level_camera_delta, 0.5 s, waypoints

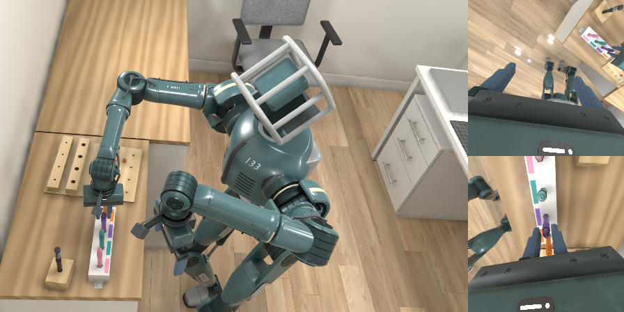R -155 1293 903, 0 100 0, -98 0 -20, 21. L 39 978 612, 0 100 0, -42 0 91, 110. Base. Camera 1428, 14 72 68, 98 -19 0

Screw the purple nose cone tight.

R499499503500369501500 L500500500 B500500500
